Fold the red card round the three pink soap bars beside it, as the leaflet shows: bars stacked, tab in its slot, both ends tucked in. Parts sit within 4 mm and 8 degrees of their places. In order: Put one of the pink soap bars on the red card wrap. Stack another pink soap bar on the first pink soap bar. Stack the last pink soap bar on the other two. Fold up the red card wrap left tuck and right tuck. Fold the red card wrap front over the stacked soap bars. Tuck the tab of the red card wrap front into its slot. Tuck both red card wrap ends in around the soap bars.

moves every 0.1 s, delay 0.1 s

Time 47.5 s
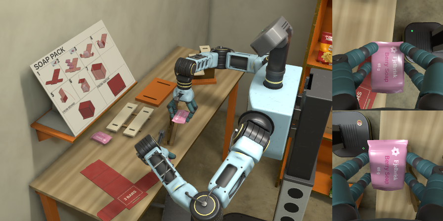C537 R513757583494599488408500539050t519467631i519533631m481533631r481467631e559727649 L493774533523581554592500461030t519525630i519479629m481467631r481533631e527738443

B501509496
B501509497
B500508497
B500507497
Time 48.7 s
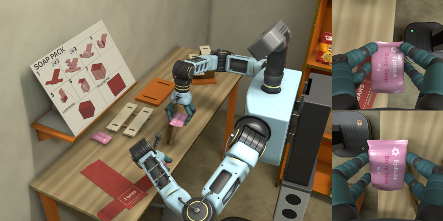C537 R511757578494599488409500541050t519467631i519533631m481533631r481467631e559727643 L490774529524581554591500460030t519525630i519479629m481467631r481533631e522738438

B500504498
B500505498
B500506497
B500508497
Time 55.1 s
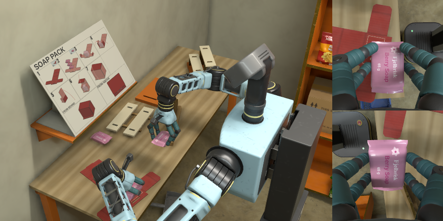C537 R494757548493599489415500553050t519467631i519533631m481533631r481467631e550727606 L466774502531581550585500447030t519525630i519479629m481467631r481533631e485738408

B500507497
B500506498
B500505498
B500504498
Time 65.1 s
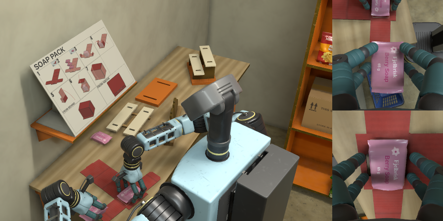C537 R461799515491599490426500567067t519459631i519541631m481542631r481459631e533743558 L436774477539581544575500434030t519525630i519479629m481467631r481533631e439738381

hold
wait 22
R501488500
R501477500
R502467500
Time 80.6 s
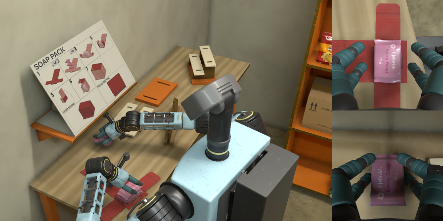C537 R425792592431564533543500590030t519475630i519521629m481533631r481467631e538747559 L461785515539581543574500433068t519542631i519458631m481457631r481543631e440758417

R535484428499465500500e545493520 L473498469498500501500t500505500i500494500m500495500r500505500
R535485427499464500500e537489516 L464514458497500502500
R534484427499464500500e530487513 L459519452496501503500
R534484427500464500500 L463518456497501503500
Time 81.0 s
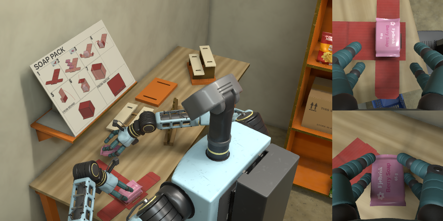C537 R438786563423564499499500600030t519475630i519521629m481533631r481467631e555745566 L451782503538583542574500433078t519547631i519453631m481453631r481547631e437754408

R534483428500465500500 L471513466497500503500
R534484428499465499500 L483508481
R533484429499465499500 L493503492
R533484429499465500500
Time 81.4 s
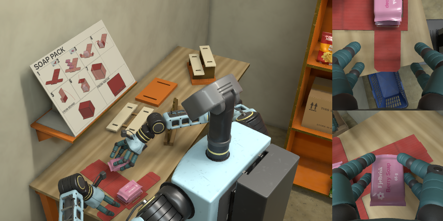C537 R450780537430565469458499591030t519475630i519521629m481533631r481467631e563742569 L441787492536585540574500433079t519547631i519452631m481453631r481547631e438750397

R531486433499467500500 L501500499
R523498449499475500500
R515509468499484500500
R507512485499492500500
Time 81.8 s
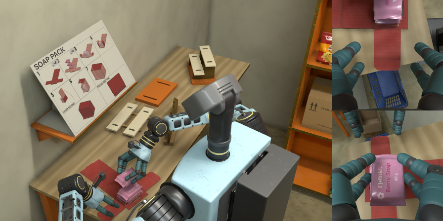C537 R459777517444564448431499573030t519475630i519521629m481533631r481467631e562742569 L441787492535585539574500433079t519547631i519452631m481453631r481547631e438750396

hold
R502501499500499500500
hold
hold
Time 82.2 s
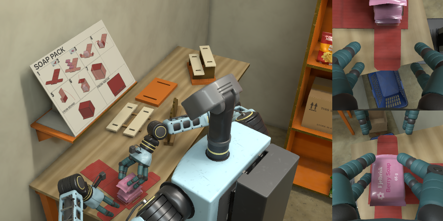C537 R460780513448564443426500568030t519475630i519521629m481533631r481467631e562744568 L441787492535585539574500433079t519547631i519452631m481453631r481547631e438750396

hold
hold
R500500500
hold
R500500500
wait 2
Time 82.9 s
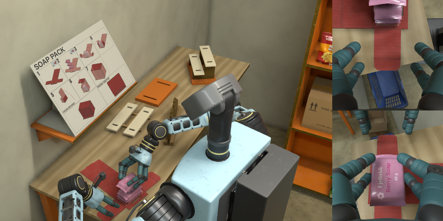C537 R460780513448564443426500567030t519475630i519521629m481533631r481467631e562744568 L441787492535585539574500433079t519547631i519452631m481453631r481547631e438750396

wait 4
R501506499e498499500
R500512499
R500513499
R501511499i500501500
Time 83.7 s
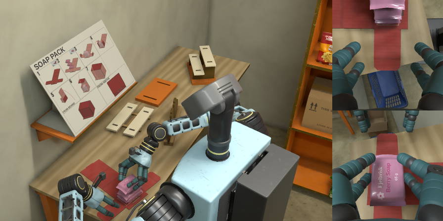C537 R460782513448564443426500568030t519475630i519521629m481533631r481467631e561744568 L441787492535585539574500433079t519547631i519452631m481453631r481547631e438750396

R501506499t500496500i500505501m500493499r500507499
Rt500488501i500514502m500502500r500498500
Rt500484501i500519502m500509500r500491500
Ri500516501m500509500r500491500
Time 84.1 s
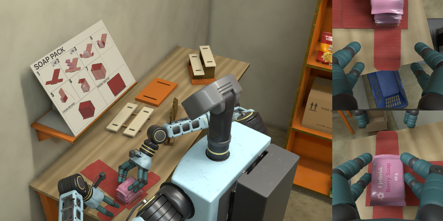C537 R460785513448564443426500568046t519467631i519529631m481535631r481465631e561745568 L441787492535585539574500433079t519547631i519452631m481453631r481547631e438750396

Rt500493500m500508500
Rm500503500
Rt500499500
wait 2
R507496507t500498500i500502500m500502500r500498500
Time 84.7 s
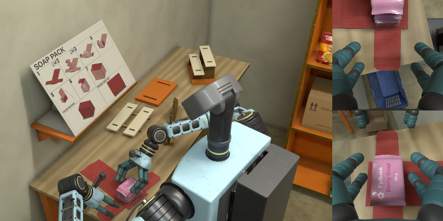C537 R460785513448564443426500568068t519457631i519542631m481542631r481458631e561745568 L441787492535585539574500433079t519547631i519452631m481453631r481547631e438750396

R514492514
R520489521t500499500
R523488524501500499500
R524491527504500496500
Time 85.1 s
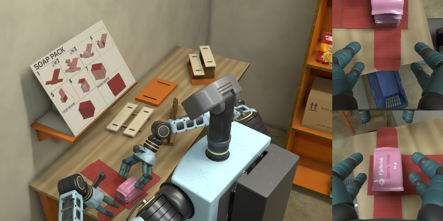C537 R465783518448564444426500568071t519456631i519543631m481544631r481456631e566743569 L441787492535585539574500433079t519547631i519452631m481453631r481547631e438750396

R526496529508500493500t500496500i500505500m500504500r500496500
R530505532512500489500
R533513534515500486500
R530515530514500487500
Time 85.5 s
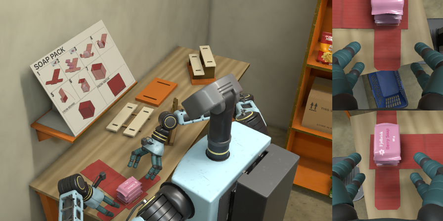C537 R473782528453572449427500568077t519453631i519547631m481546631r481454631e574737571 L441787492535585539574500433079t519547631i519452631m481453631r481547631e438750396

R522513524511499489500
R513509514507499493500
hold
hold
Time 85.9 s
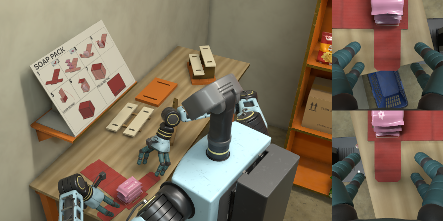C537 R482787537464584460426500567080t519452631i519548631m481547631r481452631e577734572 L441787492535585539574500433079t519547631i519452631m481453631r481547631e438750396

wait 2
R501499500
Lt500501500r500501500
Lt500503501i500497500m500497501r500503501
Lt500509501i500491501m500491501r500509501
Lt500514500i500486500m500486500r500514500
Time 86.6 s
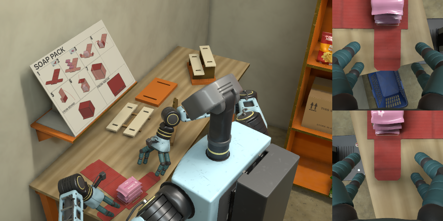C537 R482787538465585461426500567080t519452631i519548631m481547631r481452631e577734572 L441787492535585539574500433083t519550631i519451632m481451632r481550632e438750396

Lt500514499i500486499m500485499r500515499
Li500490499
Lt500504500
hold
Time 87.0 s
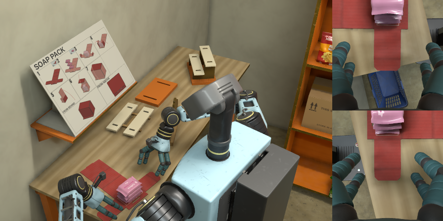C537 R482787538465585461426500567080t519452631i519548631m481547631r481452631e577734572 L441787492535585539574500433112t519565631i519435631m481435631r481565631e438750396

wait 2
Rt500497500i500503500m500503500r500497500
Rt500491501i500509501m500509501r500491501
Rt500486500i500514500m500515500r500485500
Rt500487500i500514500m500515500r500485500
Rt500491499i500510499m500510499r500490499
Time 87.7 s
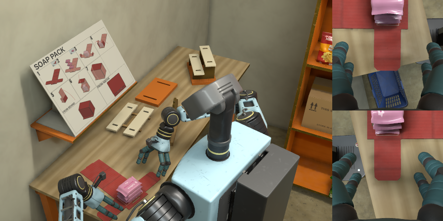C537 R482787538465585461426500567092t519446632i519554632m481553632r481447632e577734572 L441787492535585539574500433112t519566631i519434631m481434631r481566631e438750396

hold
hold
hold
R500503498t500505500i500495500m500495500r500505500 L501503500t500495500i500505500m500505500r500494500
R499507498501500500500t500506500i500489500m500490500r500510500 L502507501t500489500i500511500m500511500r500489500
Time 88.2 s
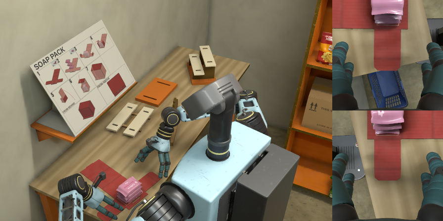C537 R482787538465585461426500567112t519434631i519566631m481565631r481435631e577734572 L441787492535585539574500433112t519566631i519434631m481434631r481566631e438750396

R499510497t500505500m500495500r500505500 L502509501499500501500t500497501i500505502m500506502r500494502
R499510498501500499500t500510500i500492500m500492500r500509500 L503510501t500498500i500503500m500504500r500496500
R500510498t500503501i500499501m500498501r500503501 L502510501t500494500i500509500m500504500r500496500
R499510498501500499500t500506501i500493501m500491501r500509501 L503510501t500490499i500509499m500510499r500490499
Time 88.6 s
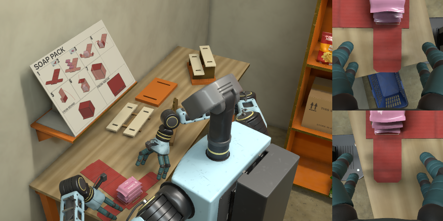C537 R481790537465585461426500567096t519443631i519555631m481557631r481443631e576735572 L441790493535585538574500433103t519560632i519441632m481442632r481558632e438751397

R499510497t500509500i500491500m500492500r500508500 L502509501499500501500t500490499i500509499m500510499r500490499
R499510497t500510499i500491499m500491499r500509499 L502510501t500490497i500509497m500511498r500489498
R499510498501500500500t500509495i500492495m500492496r500509494e495501500 L502511501499500501500t500489490i500511492m500511490r500489490
R499511498t500510488i500490488m500491490r500510488 L503512501t500495498i500505499m500505499r500495499
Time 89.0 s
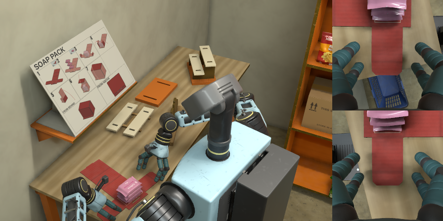C537 R481794536466586462426500567078t519453631i519547632m481548632r481452632e575737571 L442794493534586538574500433078t519547631i519452631m481453631r481547631e439752398

R500514498501500499500t500506491i500494491m500494493r500506491 L502514501t500494500i500509502m500509499r500491499
R500516498t500505492i500487486m500487485r500505492 L502516500t500495493i500505492m500505492r500495492
R500514498t500506493i500495493m500495492r500506493 L502514500t500496492i500512484m500509487r500491487
R500509498t500507494i500495494m500495493r500507494 L502509500t500498492m500502492r500498492
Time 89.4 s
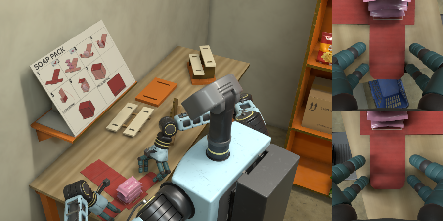C537 R481798536466586462426500567060t519462621i519538623m481539624r481461622e573738571 L442798494534586537574500433062t519539627i519461629m481461628r481538628e440754398

Rt500507495i500496496m500495495r500507494 L501505500t500496494i500502494m500505494r500495494
Rt500501500i500497499m500496499r500503500 L500503500t500493494i500502496m500506495r500495495
Rt500504499i500493497m500493497r500506499 Lt500499500i500502499m500504499r500496499
Ri500494497m500493498 Lt500497500i500508496m500507498r500493498
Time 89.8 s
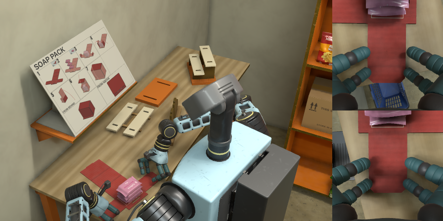C537 R480801535467587463426500567043t519470614i519530615m481531615r481469615e572739570 L443801494534586537574500433046t519531615i519470615m481468615r481532615e440754399

Rt500505498i500493497m500491497r500507498 Lt500497499i500509496m500509497r500492497
Rr500508498 Lt500496498r500491497
Ri500497499
Lt500499500
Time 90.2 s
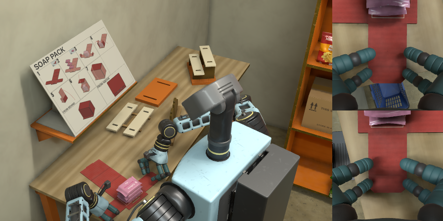C537 R480801535467587463426500567032t519475613i519523612m481531615r481469615e572739571 L443801494534586537574500433034t519528614i519478611m481469615r481531615e440754399

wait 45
L501500499499500500500
R500497499502500499500 L501497499498500502500
R499492499504500497500 L501492500496500504500
R498485497507500495500 L502485501494500506500
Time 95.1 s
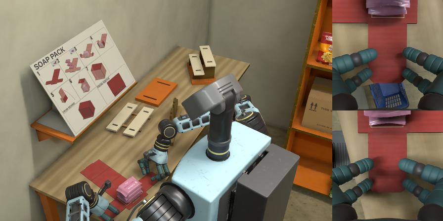C537 R480801535468587464426501567030t519475613i519522611m481531615r481469616e572739571 L443801494533588536574500433032t519527614i519479610m481469615r481531615e440754399

R497481495509500493500 L504481503492500507500
R496479493510500491500 L506479505490500508500
R494479492511500491500 L508478508489500509500
R492479490511501491500 L509479510489500510500
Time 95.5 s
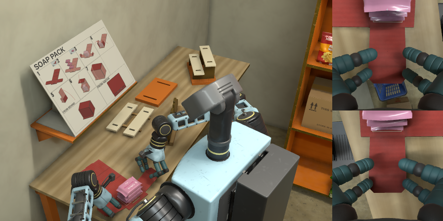C537 R479795534476593473426500567030t519475613i519522611m481530615r481469616e566737571 L444795495524593526574500433032t519527614i519479610m481469615r481530615e438753404

R490480488510500492500 L511480511491500509500
R490482487507500494500 L512482511493500506500
R490485487 L511485510496500503500i500499501
R494490491t500496506i500505506m500496503r500504503 L508490507t500503505i500495507m500505503r500496503
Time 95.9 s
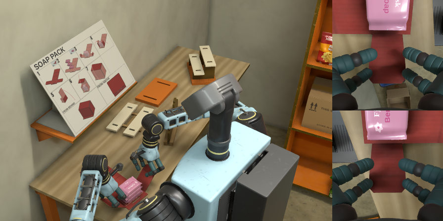C537 R476788531485598484426500567030t519475613i519522611m481530615r481469616e555735571 L447788499515598516574500433032t519527614i519479610m481469615r481530615e435752415

R497495496501500499500t500488514i500514515m500506512r500495511 Lt500509512i500485516m500495512r500506512
R500498498t500485515i500517517m500512514r500488514 Lt500515515i500483518m500489515r500512515
R501500499500500500500t500486511i500517513m500510511 Li500482514m500490511r500510511
Ri500511507m500509506r500491506 Lt500507505i500489507m500491506r500509506
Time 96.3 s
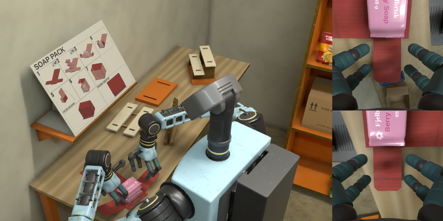C537 R474786529486598485426500567058t519461628i519536626m481538627r481462627e551734570 L448786500514598515574500433059t519540628i519464627m481462627r481538627e435752418

hold
hold
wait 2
L501500500500500501500t500501500i500499500m500499500r500501500
Lt500507501i500493501m500494501r500506501
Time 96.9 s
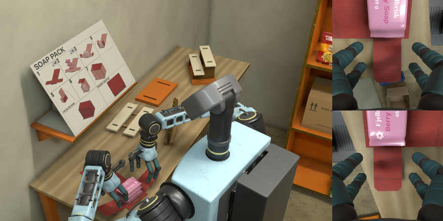C537 R474786529486598484426500567072t519456631i519544631m481544631r481455631e552734570 L448786500514598515574500433072t519544631i519456631m481456631r481544631e435752418

Lt500515501i500486501m500486501r500514501
L500499499t500515501i500481500m500481500r500519500
Lt500514499i500484499m500484499r500516499
hold
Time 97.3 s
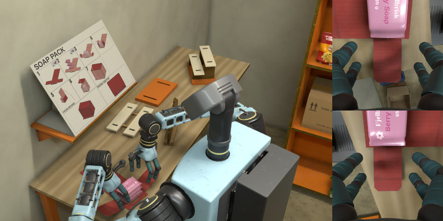C537 R474786529486598484426500567072t519456631i519544631m481544631r481455631e552734570 L448786500514598515574500433098t519557632i519443632m481443632r481557632e435752418

Lt500505499
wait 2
Rt500499500i500501500m500501500r500499500
Rt500494501i500507501m500507501r500494501
Rt500486501i500514501m500514501r500486501
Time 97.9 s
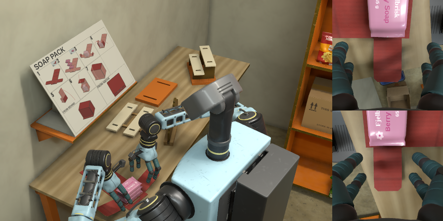C537 R474786529486598484426500567073t519456631i519544631m481544631r481455631e552734570 L448786500514598515574500433112t519566631i519434631m481434631r481566631e435752418

Rt500484500i500519500m500519500r500482500
Rt500485499i500515499m500516499r500485499
Ri500509499r500491499
hold
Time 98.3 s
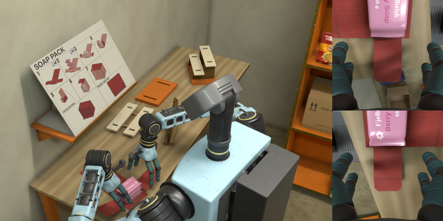C537 R474786529486598484426500567103t519440632i519560632m481560632r481440632e552734570 L448786500514598515574500433112t519566631i519434631m481434631r481566631e435752418

Rm500501500
hold
R503499503501495502500t500502501i500498501m500497501r500502501 L498499496500495498500t500498501i500503501m500503501r500497501
R508497508502487505500t500506502i500492503m500491503r500508503 L493498491498487495500t500494502i500508503m500509503r500491503
R513496512503479508500t500510500i500490500m500495500r500510500 L489496486497479492500t500490500i500510500m500505500r500494500
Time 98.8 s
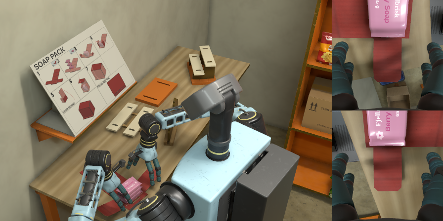C537 R475786529486598485425499566112t519434631i519566631m481566631r481434631e552734570 L448786500514598515575500434112t519566631i519434631m481434631r481566631e435752418

R515496515503475510500m500497499 L487496484497475490500i500503499m500503499
R515497515504474510500t500508498i500493498m500492498r500507498 L488496484497474490500t500492499i500508499m500508499r500491499
R513497514504474510500t500503499i500498499m500491499r500501499e525492505 L488497485497474490500t500501500i500500499m500502500r500498500
R511497511504474510500t500509500i500490500m500489500r500510500e523492504 L489497487496474490500t500497500i500507501m500507501r500493501
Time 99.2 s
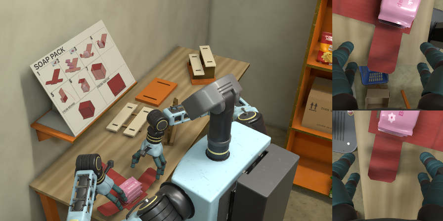C537 R479785534479596483410488543094t519445631i519555632m481558631r481445632e561733573 L444785495520596517590488457097t519555632i519442632m481441632r481558631e435752412

R509498510503473510500t500506500i500496500m500495500r500504500e521493503 L491498489496473490500t500496499i500503499m500503499r500497499
R508499508503473510500t500511500i500489500m500489500r500511500 L493499491496473490500t500490499i500510499m500510499r500490499e501499488
R507499507504473510500t500505500i500491500m500495500r500509500 L494500492496473490500t500489499i500510499m500509499r500490499
R506499505504473510500t500511500i500489500m500488500r500510500 L495499493496473490500t500488500i500511500m500511500r500489500
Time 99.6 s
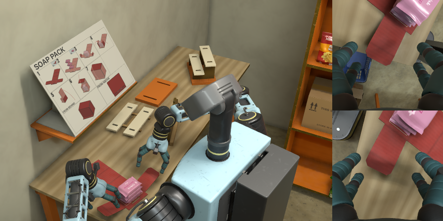C537 R482784538473594480404475511078t519454631i519548632m481548631r481452632e570730574 L440784491526594520596475490085t519550631i519449631m481448631r481551631e436752407

R506499505504473510500t500505500i500491500m500495500r500509500 L495499493497473490500t500494500i500512500m500512500r500488500
R505501505504473510500t500511500i500489500m500488500r500511500 L496500493497473490500t500488500i500512500m500512500r500488500
R505502505504473510500t500505500i500496500m500490500 L496502493497473490500t500495500i500511500m500512500r500489500
R505504504503473510500t500511500i500489500m500488500r500511500 L497504494497474490500t500488500i500512500m500512500r500488500
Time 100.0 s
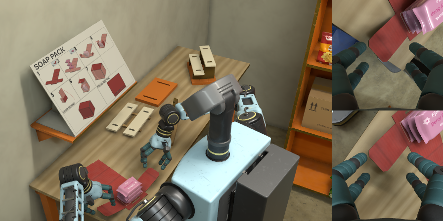C537 R484784540470592475408465482059t519462631i519537632m481539631r481462632e575729573 L438784489530592525592465519062t519539631i519461631m481460631r481539631e437752402

R504506504503474510500t500505500i500495500m500495500r500506500 L498506495497474490500t500498500i500503500m500503500r500497500
R503508503503474510500t500511500i500488500m500489500r500508500 L498508496497475490500t500493499i500508498m500507498r500492498
R502509502504474510500t500504499i500494498m500493498r500507498 L498508497496475490500t500491500i500505500m500505500r500495500
R502512502503479509500t500504500i500495500m500495500r500506500 L499512497497480492500t500490500
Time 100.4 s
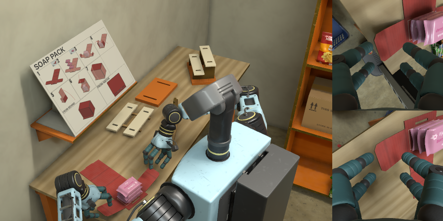C537 R485786541468589467427455449037t519474631i519527632m481527631r481473632e578730573 L437786488533589533573454552042t519529631i519472631m481471631r481528631e439753398

R502518501t500502499i500496499m500497499r500504499 L500518498499488495500t500496501i500504501m500504501r500496501
R501522499t500505499i500492498m500493498r500507498 L502522500500495499500t500498500i500504500m500505500r500496500
R498521496502499499500t500501500i500498500m500498500r500503500 L504521503498499502500t500499500i500504500m500505500r500496500
R495517493506500495500t500503500i500494499m500494499r500506499 L506517506495500505500t500496499i500505499m500505499r500495499
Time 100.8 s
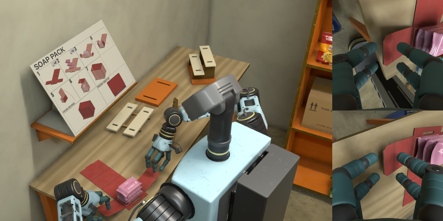C537 R486792542467587463442451436025t519479630i519520630m481520630r481480630e579732572 L437792487533587536558451565028t519521631i519477631m481477631r481523631e442755395

R493511490510500491500t500500501i500499500m500500501r500501500 L508511508490500509500t500499500i500501500m500501500r500499500
R492506490513500488500t500504499i500494498m500495499r500505498e464501501 L509507508487500512500i500501500m500501500r500499500
R493503491515500487500t500499500i500503501m500503501r500497501 L508504507485500514500
R494502492516500486500r500496501 L506502506485500514500
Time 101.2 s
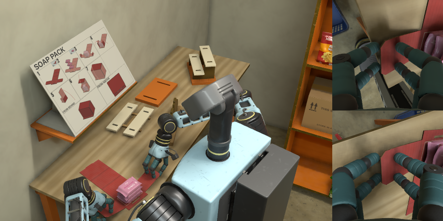C537 R484797539476593472438463431019t519481631i519516630m481517630r481484630e571734572 L439797490525593527562463569023t519519631i519480631m481480631r481520631e441757401

R495502494517500486500t500498501i500506502r500496502 L505502505484500514500
R496502494517500486500r500498501 L505502505484500514500
R496502494516500486500i500504501 L505503505484500514500
R496502494515500488500 L506503505486500513500r500501501
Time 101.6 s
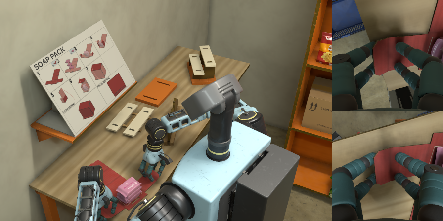C537 R482798538490599488434485426024t519478631i519519631m481519631r481478632e557734571 L440798491510599511566485574024t519519631i519479631m481479631r481519631e440757411

R496502494513500490500t500503499m500502501r500502499 L506502505488500511500t500502501i500503500m500503500
R496501494509500493500i500503501r500503499 L505501505491500508500
R496500494t500503500m500501501r500503499 L505500504r500503501
R496498494500500500500r500503499 L505499504500500500500i500503499m500503499r500504501
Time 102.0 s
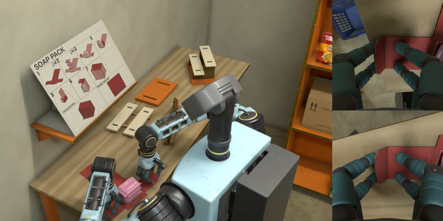C537 R481799537506600507434509426025t519479631i519520631m481519631r481478632e545734568 L441799493494600494566509574023t519518631i519479632m481479632r481517631e440757421

R497497495497500503500t500503499i500503501 L506497504503501497500t500503501
R497496495493500506500t500503499r500503499 L506496504506501494500r500504500
R497495495490500508500i500500501 L505495504509500491500t500500499i500504499m500504499r500501500
R497495495487500511500i500498499m500500499r500503499 L504496503513500489500r500499500
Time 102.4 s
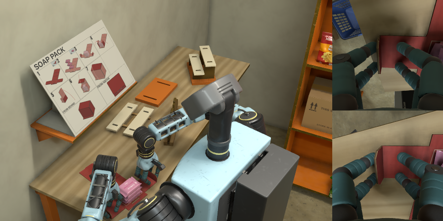C537 R480798535505600506433508426026t519479631i519522632m481520632r481479631e545734568 L443798494494600494567508574025t519521632i519479632m481479632r481520632e440758422

R498496496486500512500i500498499 L504496502515500487500m500504499
R499496497485500514500t500503499 L503496501516500486500i500504498m500504498
R500496498484500514500r500503500 L503496501516500485500m500505498e502501475
R502495500486500512500 L500495499514500487500i500504498
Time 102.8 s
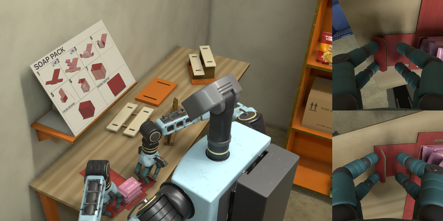C537 R478797533490599489434485426025t519480631i519520631m481520631r481479631e554735570 L444797495510599511566485574024t519520631i519479631m481479631r481520631e441759414

R505495504490500509500 L496494495511500491500
R507493508493500506500r500503499 L492493491507500494500i500502500
R510493510495500505500 L491493488505500496500i500499501
R508495508501500499500i500498499m500498500r500503499 L488488488504500497500i500498501m500501500
